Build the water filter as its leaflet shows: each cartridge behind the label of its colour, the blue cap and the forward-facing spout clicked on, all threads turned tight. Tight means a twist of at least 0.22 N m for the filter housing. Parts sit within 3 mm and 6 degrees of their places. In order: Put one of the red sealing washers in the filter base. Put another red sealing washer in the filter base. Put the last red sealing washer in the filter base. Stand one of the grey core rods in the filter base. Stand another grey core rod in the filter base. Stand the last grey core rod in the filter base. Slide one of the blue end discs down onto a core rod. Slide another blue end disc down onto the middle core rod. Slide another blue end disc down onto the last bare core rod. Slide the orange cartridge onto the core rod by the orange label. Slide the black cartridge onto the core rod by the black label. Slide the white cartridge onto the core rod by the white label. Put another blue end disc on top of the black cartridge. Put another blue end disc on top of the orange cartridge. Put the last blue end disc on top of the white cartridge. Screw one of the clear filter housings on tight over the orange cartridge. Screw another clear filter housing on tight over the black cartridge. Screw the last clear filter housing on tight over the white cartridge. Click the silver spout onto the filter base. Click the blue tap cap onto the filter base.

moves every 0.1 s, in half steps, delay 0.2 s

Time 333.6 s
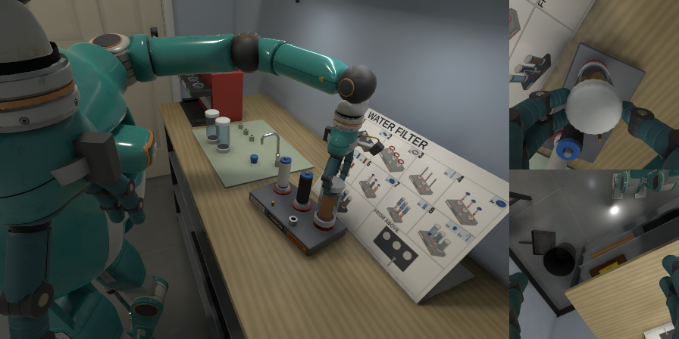C534 R465555292500600499505501600126t500425646i512574647m488574647e417520239 L549600390499600500435500424043t500531645i512470646m488471647e497541443

L504500502500606500500
L504500500500606500500
L504500500501606498500
L502500501501600498500t500481495i500514497m500514496
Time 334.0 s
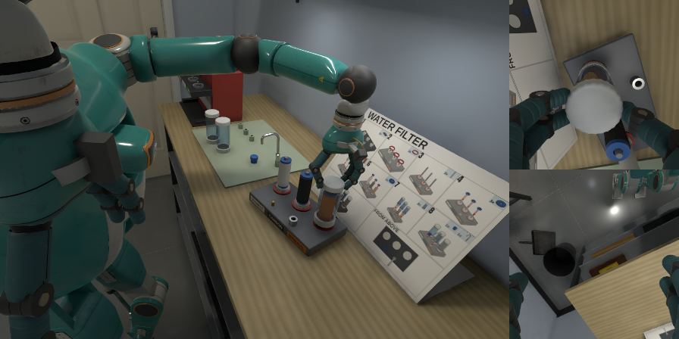C534 R465555292500600499505501600126t500425646i512574647m488574647e417520239 L550600391500600500400500493043t500531645i512470646m488472646e497542443

L502500501500564500500t500493499i500505499m500505499
L502500501500524500500t500501500i500499500m500499500
Lt500502500i500498500m500498500
Lt500503500i500497500m500497500
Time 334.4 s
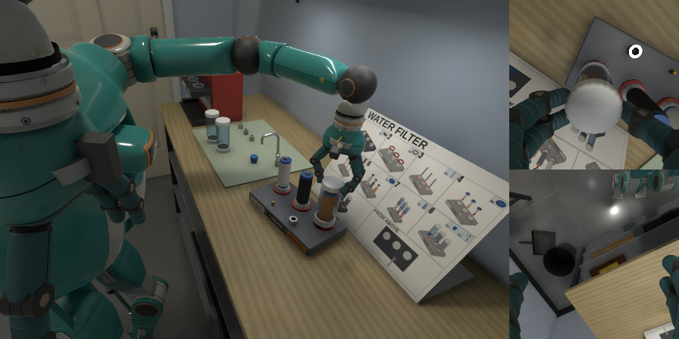C534 R465556292500600499505501600126t500425646i512574647m488574647e417520239 L550601391500600500417500556044t500532645i512470647m488471647e497542443

Lt500504500i500496500m500496500
L500500500t500505500i500495500m500494500
Lt500503500
hold
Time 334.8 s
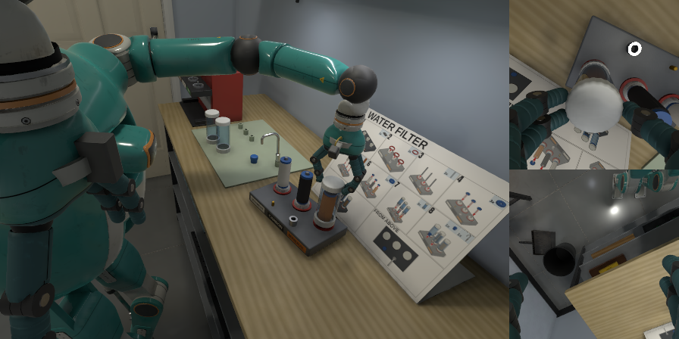C534 R465556292500600499505501600126t500425646i512574647m488574647e417520239 L550600391500600500418500557051t500535645i512467647m488468647e497542443

Li500499500
hold
hold
L500500500500454500500e500490500
L500500500500408500500
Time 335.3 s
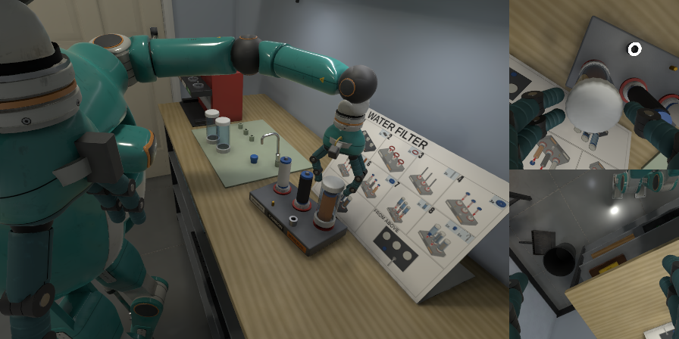C534 R465556292500600499505501600126t500425646i512574647m488574647e417520239 L550600391500600500418500557057t500538645i512463647m488464647e497542443

L500498500500390500500
L500498500500390500500
L500500500500386500500
L500500500497388501500
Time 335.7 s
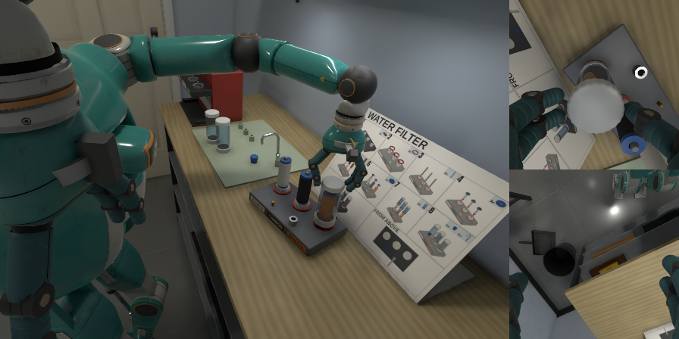C534 R465556292500600499505501600126t500425646i512574647m488574647e417520239 L550600391500600500400500498057t500538645i512463647m488463647e497541443

L500500500498388499500
L500500500500388500500
L500500500499390502500
L500500500499388502500
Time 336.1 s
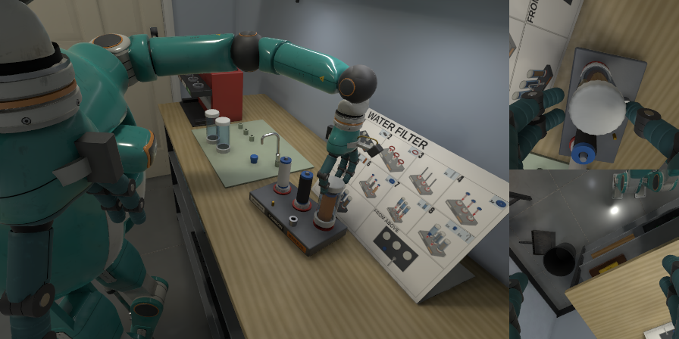C534 R465556292500600499505501600126t500425646i512574647m488574647e417520239 L550600391500600500434500424057t500538645i512463647m488463647e497540443

L500500500500388500500
L500500500500390500500
L500500500500388500500
L500500500500388500500
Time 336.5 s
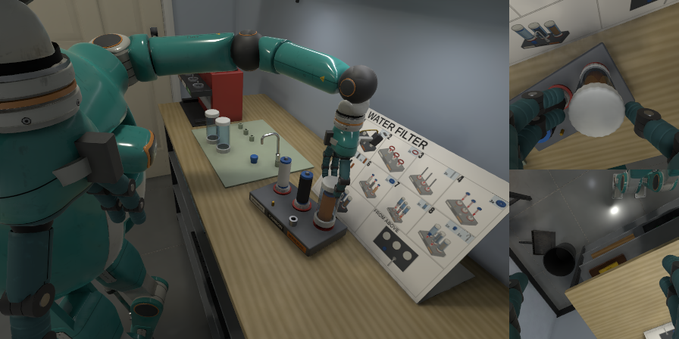C534 R465556292500600499505501600126t500425646i512574647m488574647e417520239 L550601391500600500510500401057t500538645i512463647m488463647e497540443

L500500500500388500500
L500500500500390500500
L500498500500388500500e499488497
L500498500499388502500
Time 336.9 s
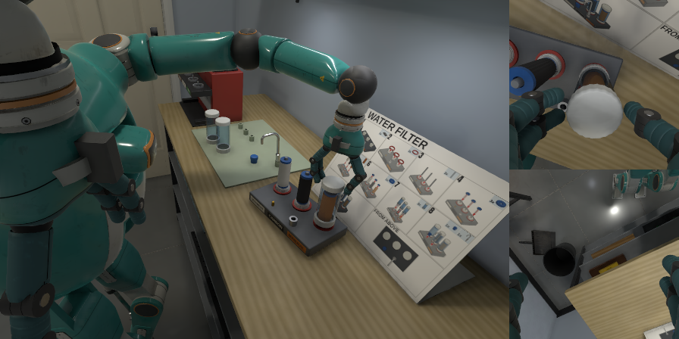C534 R465556292500600499505501600126t500425646i512574647m488574647e417520239 L550601391500600500580500440057t500538645i512463647m488463647e497539443

L500500500500388500500
L500502500500388500500
L500500500500388500500
L500500500500388500500
